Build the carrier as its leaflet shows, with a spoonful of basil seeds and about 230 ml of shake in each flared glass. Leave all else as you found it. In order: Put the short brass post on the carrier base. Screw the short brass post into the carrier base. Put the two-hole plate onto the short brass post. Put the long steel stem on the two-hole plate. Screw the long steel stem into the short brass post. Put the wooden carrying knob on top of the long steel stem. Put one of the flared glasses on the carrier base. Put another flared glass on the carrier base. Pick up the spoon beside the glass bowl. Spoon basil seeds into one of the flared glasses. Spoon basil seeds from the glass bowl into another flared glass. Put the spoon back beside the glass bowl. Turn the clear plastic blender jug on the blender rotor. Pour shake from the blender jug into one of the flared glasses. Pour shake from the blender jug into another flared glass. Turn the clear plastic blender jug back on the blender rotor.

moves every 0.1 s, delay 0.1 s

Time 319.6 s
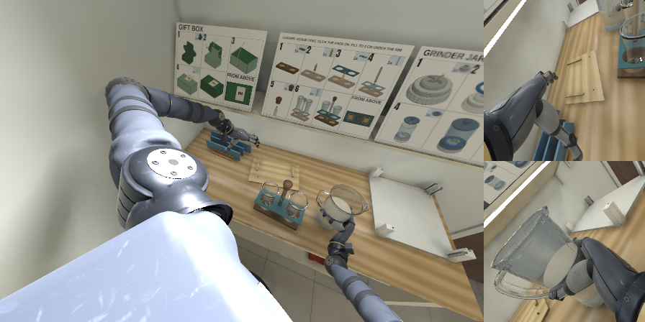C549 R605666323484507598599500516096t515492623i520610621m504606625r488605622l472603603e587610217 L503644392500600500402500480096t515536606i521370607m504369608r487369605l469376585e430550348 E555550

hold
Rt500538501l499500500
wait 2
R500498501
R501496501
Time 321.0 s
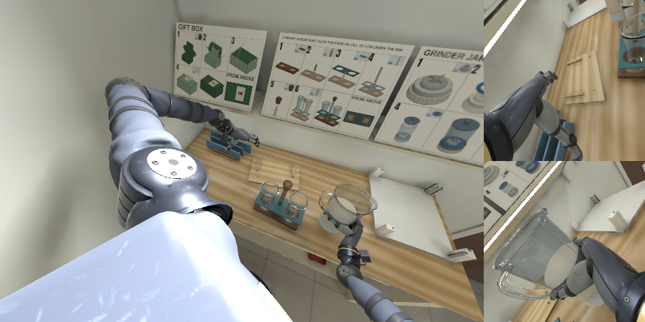C549 R601652313470509595595504530096t512492623i520610620m503607625r486606622l471604602e603601200 L503644392500600500402500480096t515536606i521370607m504369608r487369605l469376585e430550348 E555550

R485479462498484504500t504537501i500481505m502482501r502491502l500497501
R484479462498484504500
R484479462498484504500
R484479463499484504500
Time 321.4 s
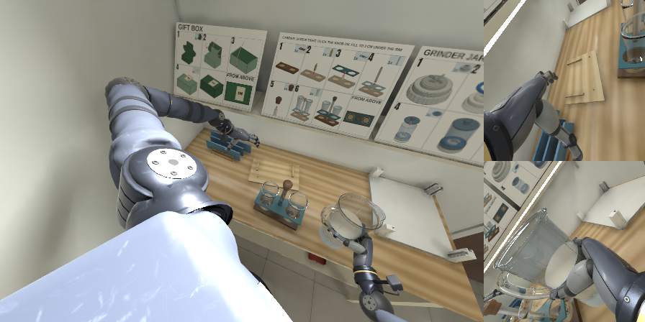C549 R593644297449510585586512550096t513493623i519610620m503607625r486606622l471603602e612590184 L503644392500600500402500480096t515536606i521370607m504369608r487369605l469376585e430550348 E555550

R483480465499485504500e512473477
R480482469499487504500e510475482
R475485479499489505500
R469488489500491506500
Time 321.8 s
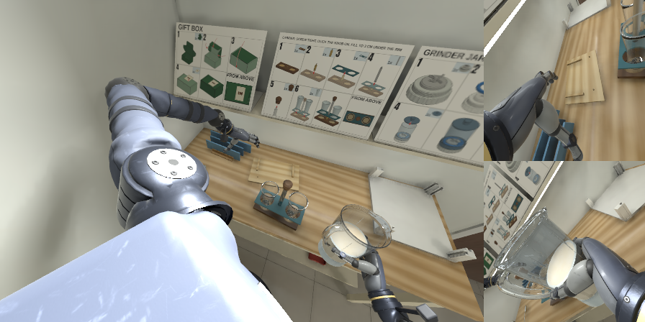C549 R584637284433507574574518565096t513493623i519610620m503607625r486606622l471603602e616580176 L503644392500600500402500480096t515536606i521370607m504369608r487369605l469376585e430550348 E555550

R462491499502494506500
R458494506502497507500
R456495510503499507500t503535501m502481501l499498502
R455495510503499507500e491521516
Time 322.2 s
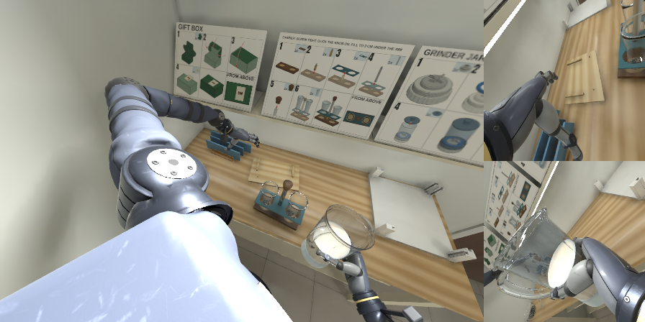C549 R567634285429498570568523570096t513493624i519611620m503607625r486606622l471604602e614586178 L503644392500600500402500480096t515536606i521370607m504369608r487369605l469376585e430550348 E555550

R455496510502499507500
R455496511502498507500l500494503
R456497512502498507500
R457498514502498506500
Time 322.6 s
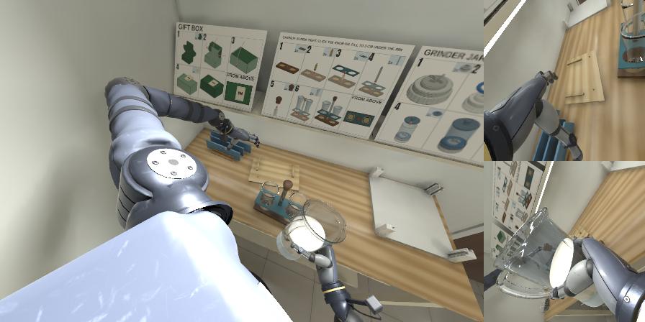C549 R548633290428488568564528572096t514493624i519610620m503607625r486606622l470603603e609596186 L503644392500600500402500480096t515536606i521370607m504369608r487369605l469376585e430550348 E555550

R459502516500496505500t501534501l501497502e484519526
R461505519499495504500e484516530
R463508522498494503500e483515532
R463510523498493503500l501492504e482514532
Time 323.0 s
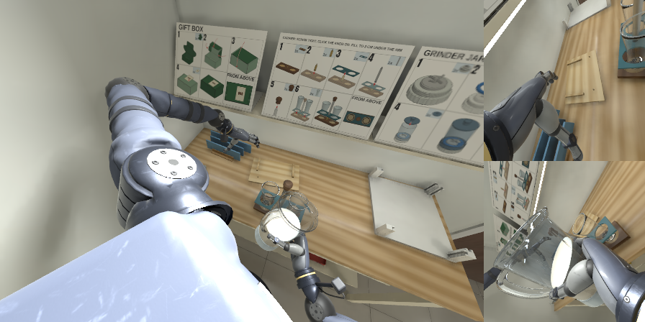C549 R531636298424484563557532576096t514493624i519610620m503607625r486606622l470605602e601604198 L503644392500600500402500480096t515536606i521370607m504369608r487369605l469376585e430550348 E555550

R464510524497493503500e480512532
R464510524497493502500e478510532
R464511526497494503500t499534501r502491502l501495502e475509533
R464513527497495505500e472509534
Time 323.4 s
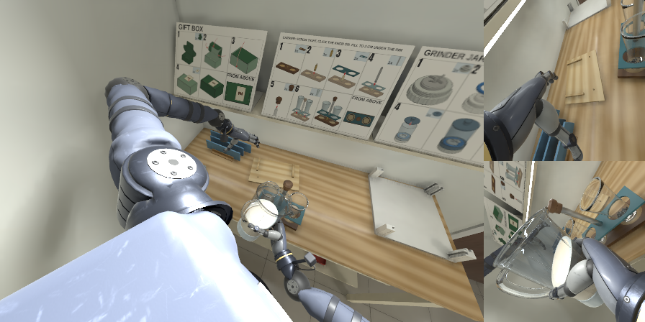C549 R515642309419482556547538580096t514493624i519610620m503607625r486606622l470603603e592609212 L503645392500600500402500480096t515536606i521370607m504369608r487369605l469376585e431550348 E555550

R468513527497495507500
R472513525497496508500i502481505r502490502l501497501e470509525
R479509520496498510500e473510514
R487505514495499511500e479509506
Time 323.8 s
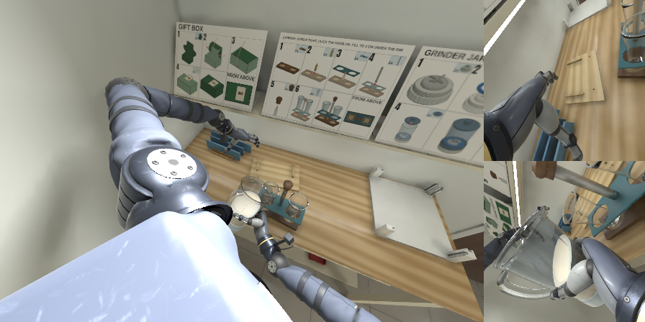C549 R502647320419473552536548580096t512493623i520611620m503607625r486606622l471603602e579612223 L503645392500600500402500480096t515536606i521370607m504369608r487369605l469376585e431550347 E555550

R495500507494499511500e488507499
R500496502494500511500e494507493
R501494500495500510500t502533501i500481505l499496503e498505493
R501495499496500508500e499504495
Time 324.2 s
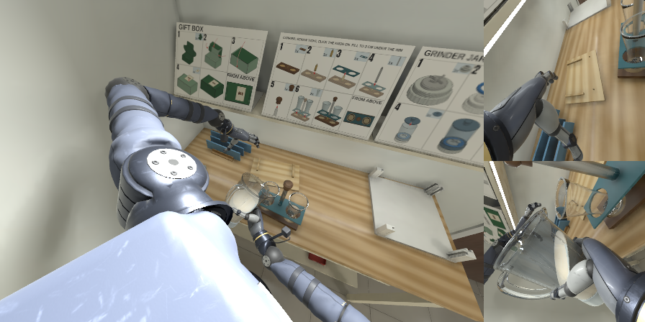C549 R502646322423466554528558577096t512493623i520611620m503608625r487607622l471604602e575615222 L503644392500600500402500480096t515536606i521370607m504369608r487369605l469376585e431550348 E555550

R501496500497500506500t504545501i500474507m501480500r501494501l501501499e499503495
Rl502498501e498503495
R500497500499500502500
hold
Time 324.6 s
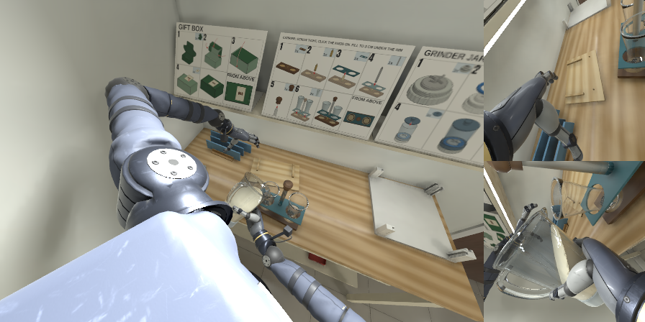C549 R502646322425463555524562575096t513492624i520611621m503607625r487606621l471606601e575616220 L503645392500600500402500480096t515536606i521370607m504369608r487369605l469376585e431550348 E555550

hold
hold
hold
hold
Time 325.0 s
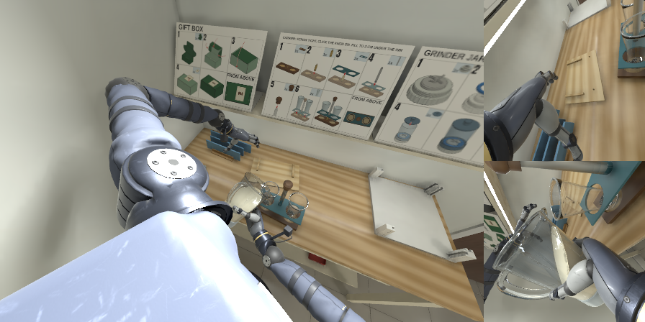C549 R502646322425463555524562575096t513492624i520611621m502607625r487606621l471606601e575616220 L503645392500600500402500480096t515536606i521370607m504369608r487369605l469376585e431550348 E555550

R499497499
hold
hold
hold
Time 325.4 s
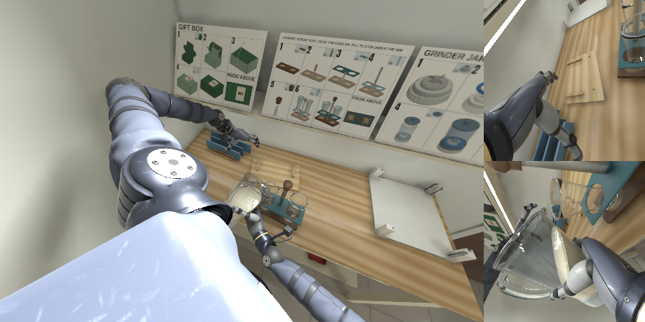C549 R502646322425463555524562575096t513492624i520611621m502607625r487606621l471606601e575616220 L503645392500600500402500480096t515536606i521370607m504369608r487369605l469376585e431550348 E555550

hold
hold
R499497499
hold
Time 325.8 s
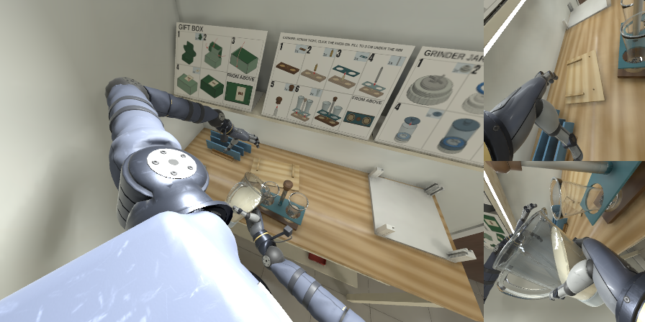C549 R502646322425463555524562575096t513492624i520611621m502607625r487606621l471606601e575616220 L503645392500600500402500480096t515536606i521370607m504369608r487369605l469376585e431550348 E555550

hold
hold
hold
hold
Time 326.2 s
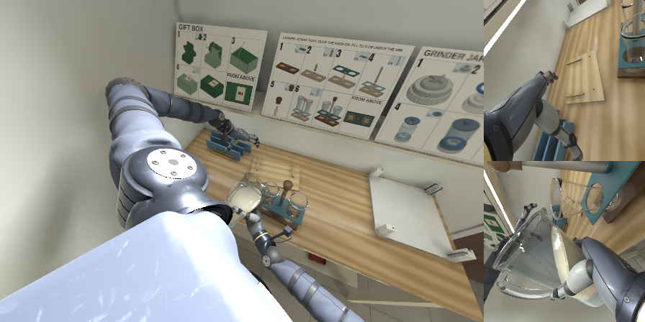C549 R502646322425463555524562575096t513492624i520611621m502607625r487606621l471606601e575616220 L503645392500600500402500480096t515536606i521370607m504369608r487369605l469376585e431550348 E555550

hold
hold
R499497499500501501500
R499495499500501503500e496504496
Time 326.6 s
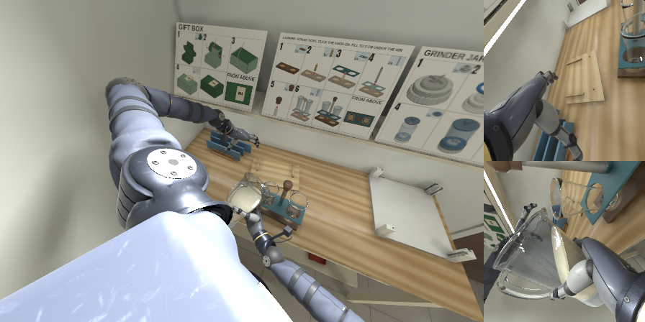C549 R502646321425463555524562575096t513492624i520611621m502607625r487606621l471606601e575617220 L503645392500600500402500480096t515536606i521370607m504369608r487369605l469376585e431550348 E555550

R498494499500501505500e495505495
R498493499500502506500e494505495
R498493499499502507500e494506495
R498492500499501507500e494505495
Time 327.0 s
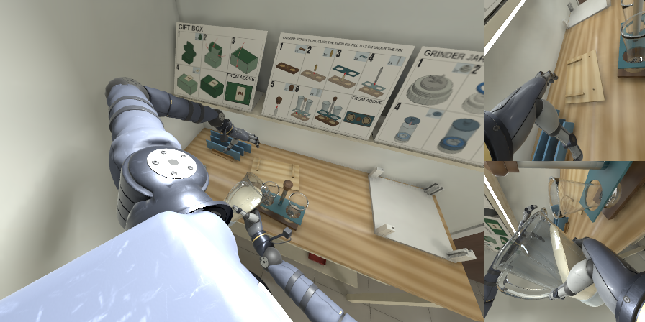C549 R502643322430457557521564574096t513492624i520611621m502607625r487606621l471606601e573619218 L503645392500600500402500480096t515536606i521370607m504369608r487369605l469376585e431550348 E555550

R498494499500501506500e494505495
R499494499500501504500e495504495
R500495500499500503500e498503496
R500495500499500502500e499501498
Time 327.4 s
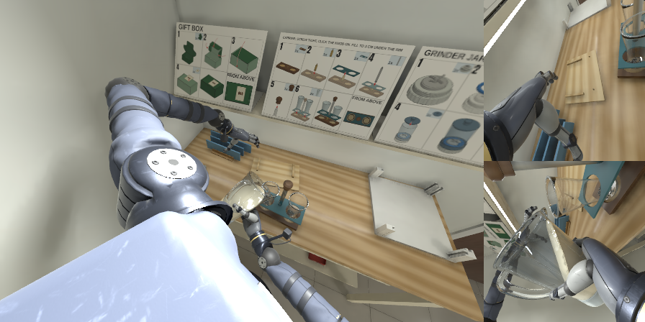C549 R501641322434453558517566573096t513492624i520611621m503607625r487606621l471606601e571620216 L503644392500600500402500480096t515536606i521370607m504369608r487369605l469376585e431550348 E555550

R500495499499500502500
R499495499499500503500
R500495500499500503500
R500494500499500502500
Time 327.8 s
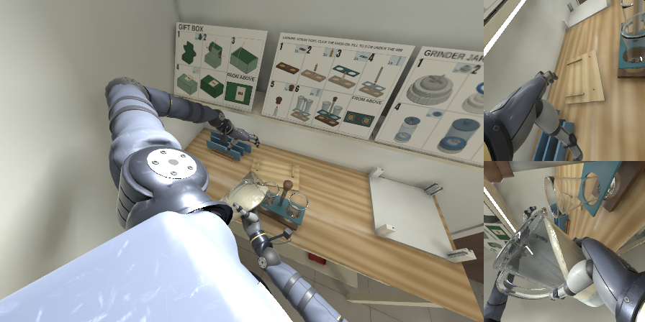C549 R501641322435452559515568572096t513492624i520611621m503607625r487606621l471606601e571620215 L503644392500600500402500480096t515536606i521370607m504369608r487369605l469376585e431550348 E555550

R500494500499500502500
R499496499499500502500
R499496499499500502500
R500495499499500502500
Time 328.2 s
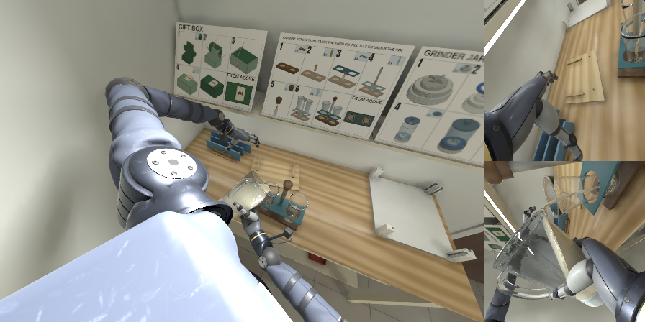C549 R501640322436451560513569571096t513492624i520611621m503607625r487606621l471606601e571620215 L503645392500600500402500480096t515536606i521370607m504369608r487369605l469376585e431550348 E555550

R500494500499500503500
R500494500
R499495500499500502500
R499496500499500502500
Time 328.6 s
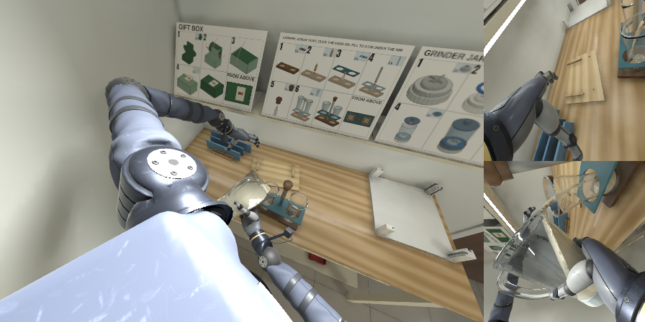C549 R502638322438450561511571569096t514492624i520611621m503607625r487606621l471606601e571621214 L503645392500600500402500480096t515536606i521370607m504369608r487369605l469376585e431550348 E555550

R499496499
R500496499500500501500
hold
hold
